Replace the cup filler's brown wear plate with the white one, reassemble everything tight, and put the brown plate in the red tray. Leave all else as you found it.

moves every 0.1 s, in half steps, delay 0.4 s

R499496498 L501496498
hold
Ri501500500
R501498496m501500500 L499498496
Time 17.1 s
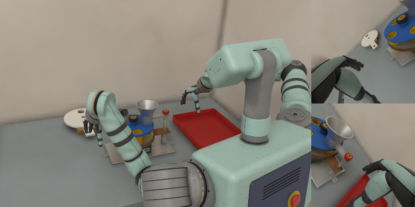C527 R546648536500600500445500583081t513490603i520589604m505590605e634598515 L457650476500600500555500417081t513510603i520411604m505410605e506665439

Ri502500500m502500500
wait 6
Li501500500
Lm501500500
Li502500500m502500500
hold
hold
hold
hold
hold
R497496495
R492496491497502503500
R484494483489502509500
R477494474481504515500e491500501
R465490464475508521500e487496502
R456484453467510525500e482496503
R448476444457512531500e487494502
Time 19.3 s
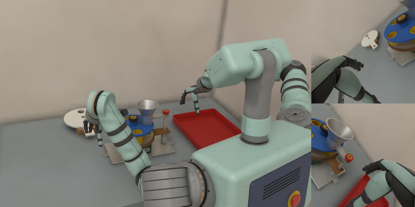C527 R545648535498600498445501584081t513490603i520589604m505590605e633598516 L457650476500600500555500417081t513510603i520411604m505410605e506665439

R440468436448516534500e482494503
R434456429438522538500e478494504
R429440426427526540500e478496504
R427424425416530541500e476496503
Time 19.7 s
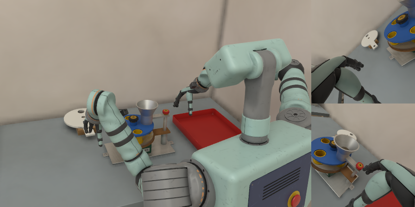C527 R536646526481595477450511586081t513490603i520589604m505590605e631598516 L457650476500600500555500417081t513510603i520411604m505410605e506665439

R426410429406534540500e476494503
R426394440397536537500e468494503
R429380453387538534500e470494503
R434372471377540531500e468490501
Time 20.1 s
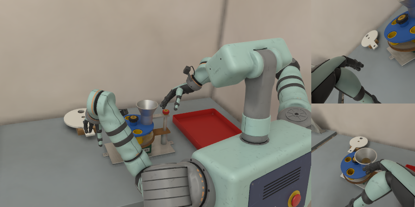C527 R520635510450564442457540581081t513490603i520589604m505590605e627596517 L457650476500600500555500417081t513510603i520411604m505410605e506665438

R442370491368542527500e466490500
R448378513361542522500e468494501
R454390534356540521500e467490498
R461410551352540519500
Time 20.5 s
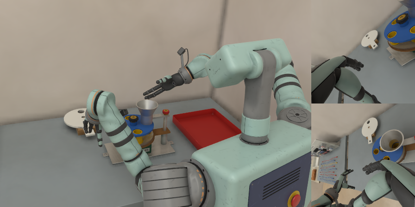C527 R503609498423494437460581542081t513490603i520589604m505590605e621594517 L456650476500600500555500417081t513510603i520411604m505410605e506665439

R469434560350538517500
R476460564350538517500
R483484562353538516500e464486493
R489510555356540512500e467480490
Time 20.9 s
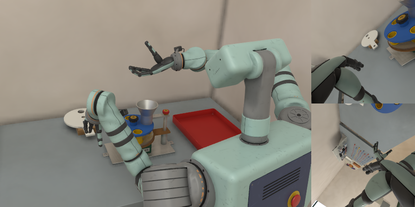C527 R492583505417444501447577465081t513490603i520589604m505590605e614590516 L456650476500600500555500417081t513510603i520411604m505410605e506665439

R496528541362542512500e466482489
R503544524371544511500e464484489
R510552509380546509500e468484488
R514556496389548506500e468486488
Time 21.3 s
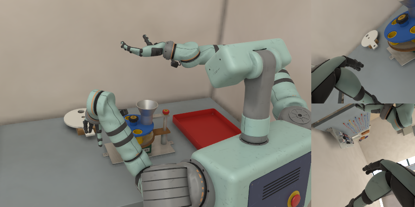C527 R487578522434480572426505433081t513490603i520589604m505590605e607587515 L456650476500600500555500417081t513510603i520411604m505410605e506665439

R518558482401550503500e470488489
R522552469412550500500
R524548461424548496500
R527540458433546492500
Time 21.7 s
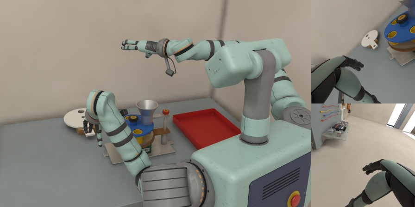C527 R489591527459552575412455484081t513490603i520589604m505590605e600583513 L456650475500600500555500417081t513510603i520411604m505410605e506665439

R527532458444542491500e480492490
R526526458455536490500e480496492
R524520461461532490500e481496492
R521514467469528491500e486494491
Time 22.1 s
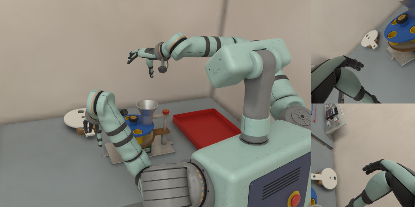C527 R494604520482590540418464544081t513490603i520589604m505590605e595580510 L456650475500600500555500417081t513510603i520411604m505410605e506665439

R518510470478522491500e488494492
R515506477483516493500e489500496
R511500485489510495500
R505500491
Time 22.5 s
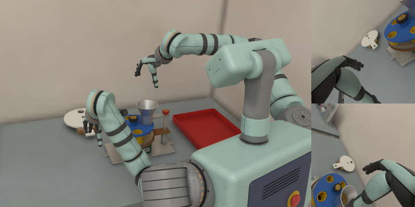C527 R500610511495599511432488573081t513490603i520589604m505590605e591577508 L456650476500600500555500417081t513510603i520411604m505410605e506665439

R501498496498502499500
hold
hold
hold
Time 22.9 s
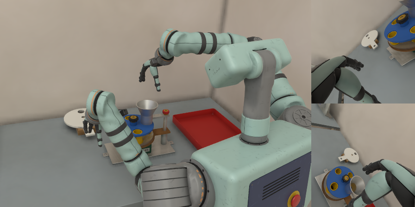C527 R503612506500600500440500580081t513490603i520589604m505590605e589576506 L456650475500600500555500417081t513510603i520411604m505410605e506665439

hold
R504496495
R504494495
hold
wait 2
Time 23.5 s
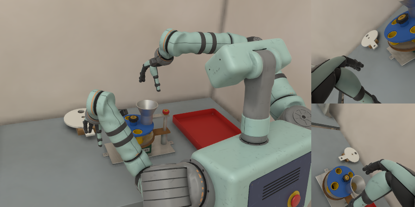C527 R503612506500600500441500580081t513490603i520589604m505590605e589576506 L456650475500600500555500417081t513510603i520411604m505410605e506665439

L500494500502500501500
L497484503505504504500
L490466512510508509500
L486446519514512517500e447494494
L484430524516516522500e428490488
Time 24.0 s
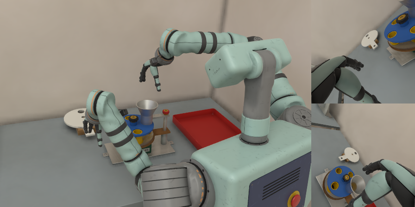C527 R503611506500600500441500580081t513490603i520589604m505590605e589575506 L456650476500600500555500417081t513510603i520411604m505410605e506665439

L485416527519522527500e413484484
L491406529520530529500e398474477
L501406525518536531500e389464468
L509408519512538531500e383452458
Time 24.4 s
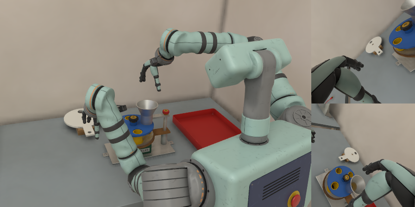C527 R503611506500600500441500580081t513490603i520589604m505590605e589576506 L454641479491599508549511413081t513510603i520411604m505410605e500663439

L515420511506540529500e381440445
L519438500497540524500e385430433
L518458489488538519500e394422424
L511476476482532511500e407416413
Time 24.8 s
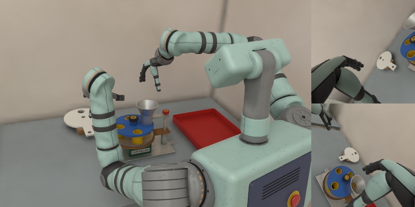C527 R503611506500600500441500580081t513490603i520589604m505590605e589576506 L452622487473593524523531408081t513510603i520411604m505410605e480657435

L503490463477526501500e420412405
L492498450475518492500e437410399
L485502441473510485500e453414396
L480502435475502480500e469418396
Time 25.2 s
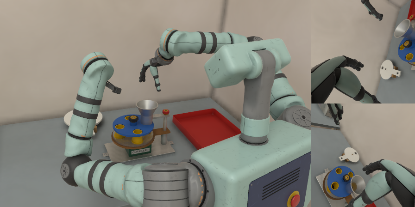C527 R503611506500600500441500580081t513490603i520589604m505590605e589576506 L455611487464589528491526404081t513510603i520411604m505410605e455642421

L477498430480494475500e483426399
L477492432485488473500e495434408
L481488440489486474500e503444423
L482488449492486477500e505456435
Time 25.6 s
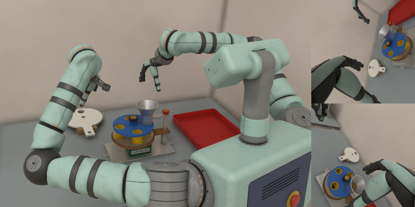C527 R503611506500600500441500580081t513490603i520589604m505590605e589576506 L452611475472595513482508402081t513510603i520411604m505410605e441622399

L486488458496488480500e510466449
L492488470498490485500e509474465
L497492482499494491500e506484481
L500494492e502496494
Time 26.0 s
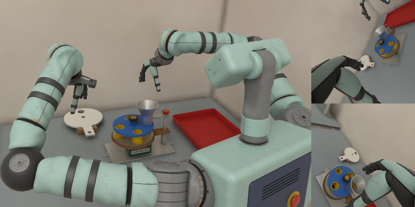C527 R503611506500600500441500580081t513490603i520589604m505590605e589576506 L448611461490599502491501400081t513510603i520411604m505410605e439607378

hold
L504496499500500500500
hold
hold
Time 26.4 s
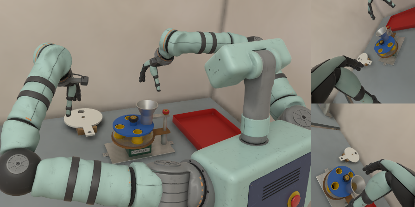C527 R503611506500600500441500580081t513490603i520589604m505590605e589576506 L446609455500600500497500400081t513510603i520411604m505410605e441601369

hold
hold
L506494500
hold
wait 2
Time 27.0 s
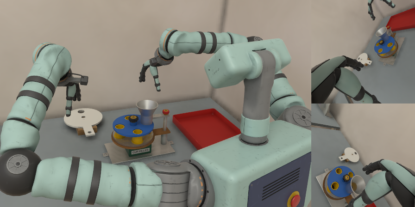C527 R503611506500600500441500580081t513490603i520589604m505590605e589576506 L446609455500600500498500400081t513510603i520411604m505410605e441601369

R502502499 L502502499
R502516501e497516503 L502516501e497516503
R501534502e496530507 L501534502498500499500e494532506
R501550504e495540511 L501548504e494544506
R501554504498500499500e496540511 L499552504e494546500
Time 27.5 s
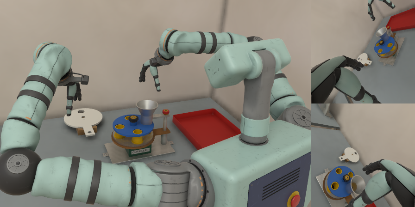C527 R503611506500600500441500580081t513490603i520589604m505590605e589576506 L446609455500600500497500400081t513510603i520411604m505410605e441601369

R504548501e495540511 L502548501e494546500
R505536497e495538511 L505538497e495542503
R506532495e495536509 L506532495e495540503
R505534497e495536509 L506532495e494542505
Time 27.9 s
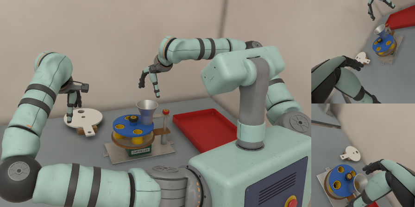C527 R502619506500600500441500580081t513490603i520589604m505590605e589581508 L446617456500600499498499400081t513510603i520411604m505410605e440607369

R505530497502500501500e496534507 L506528495e494544506
R506514495e498524501 L506514495502500501500e493538508
R506498494e499508498 L506498495
R506490495
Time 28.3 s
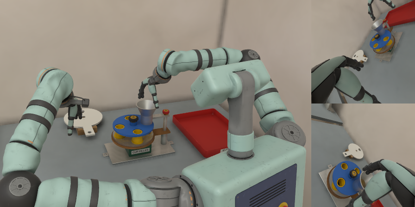C527 R502630506500600499441501580081t513490603i520589604m505590605e588589510 L446627456500600499498499400081t513510603i520411604m505410605e439616368

hold
hold
hold
R501502502500500500500 B501501498
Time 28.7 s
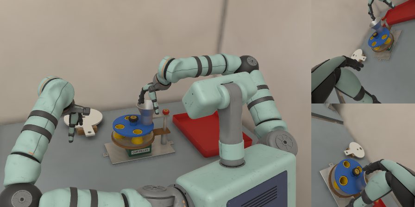C527 R503634506500600500441500580081t513490603i520589604m505590605e589594510 L446631456500600500498500400081t513510603i520411604m505410605e438623369

R502500501 B504504489
B509509474
B514514458
B518518445
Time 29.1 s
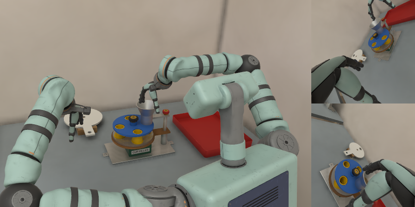C527 R503633505500600500441500580081t513490603i520589604m505590605e589593510 L446631455500600500498500400081t513510603i520411604m505410605e438623368

B521521437
B523522433
B522522433
B520520438
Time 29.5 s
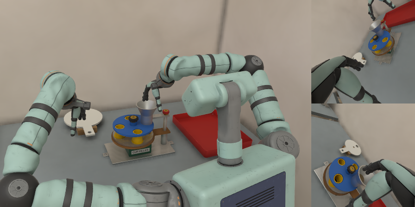C527 R507633511500600500447500585081t513490603i520589604m505590605e592593510 L446631465500600500490500400081t513510603i520411604m505410605e432623380

B517517448
B513513462
B508508478
hold
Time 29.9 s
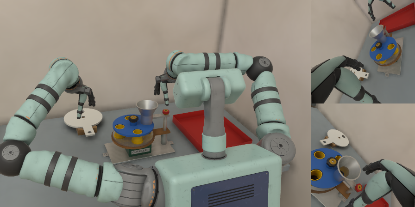C527 R517634526500600500464500593081t513490603i520589604m505590605e601593507 L448631493500600500471500404081t513510603i520411604m505410605e418623411

hold
hold
hold
hold
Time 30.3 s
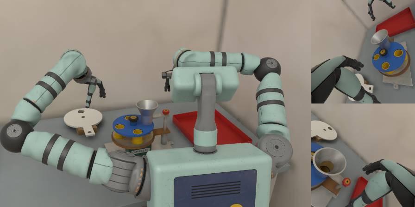C527 R525634534500600500476500597081t513490603i520589604m505590605e606593504 L453631509500600500459500409081t513510603i520411604m505410605e413622431

hold
hold
hold
R501500502500506500500t500501501i500498501m500498500
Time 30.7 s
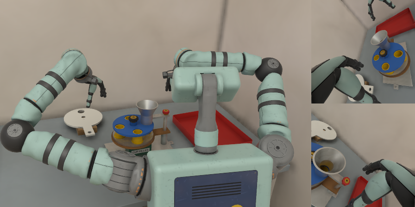C527 R525633533500600500476500597081t513490603i520589604m505590605e606593505 L453631508500600500459500409081t513510603i520411604m505410605e413622432

R498506512500512500500t500505502i500495502m500497501
R494512519500518500500t500523504i499486503m500488501
R493516523502522501500t500504501i500495500m500496500
R493518523502524501500t500503499i500493499m500493499
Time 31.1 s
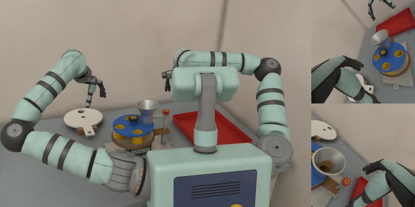C527 R525633533500600500476500597081t513490603i520589604m505590605e606593505 L453631509500600500459500409081t513510603i520411604m505410605e413623432

R494520519500524500500t500499498i501500498m500496499
R497522516500524500500t500507499i500494500m500490500
R498526514502524501500t500510500i500494500m500494500
R497528510502524501500t500511500i500489500m500490500
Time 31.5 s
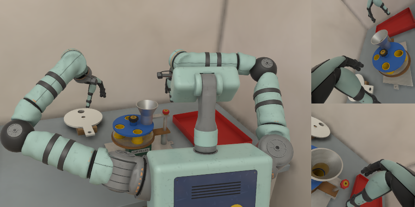C527 R523637538500600500491500600067t513501606i519579606m505582606e599593505 L453631509500600500459500409081t513510603i520411604m505410605e413623432

R499526504502522501500i500496500m500496499
R502528501501516502500t501523496i499489499m500487498
R502528499500508500500t500501500i500497500m500497500
R504516499t500507499i500494500m500495500
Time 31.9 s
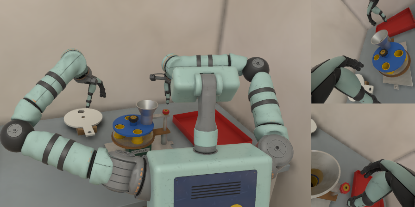C527 R522643542500600500509500600054t513507605i520573606m505574605e593593505 L453631509500600500459500409081t513510603i520411604m505410605e413623432

Rt499492501i501501500m500501501
hold
hold
hold
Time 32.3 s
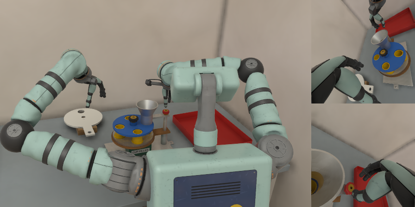C527 R521649543500600500519500598030t513522603i519564605m505564604e591594505 L453631509500600500459500409081t513510603i520411604m505410605e413623432

hold
R504498499
hold
hold
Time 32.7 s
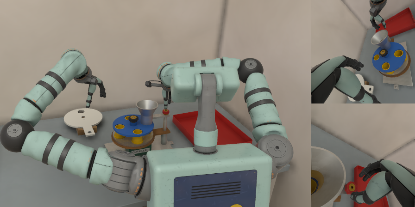C527 R521650543500600500519500598038t512514604i520565605m505565605e590595505 L453631509500600500459500409081t513510603i520411604m505410605e413623432

hold
R501512498
R501526498499500502500
R501528498
R502524499
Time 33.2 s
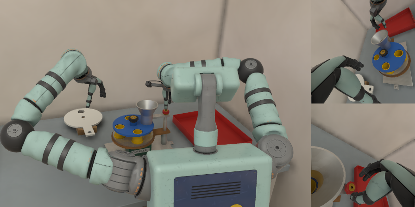C527 R522650543500600500519500598038t512514604i520565605m505565605e591595505 L453631509500600500459500409081t513510603i520411604m505410605e413623432

R502518499
R502510499502500501500
hold
R503500497
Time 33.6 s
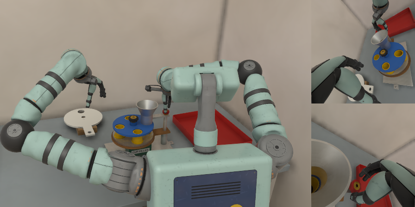C527 R521656543500600500519500598038t512514604i520565605m505565605e590597507 L453631509500600500459500409081t513510603i520411604m505410605e413623432

hold
Rt500506500i500495500m500494500
R502496499i500489500m500489500
Rm500493500
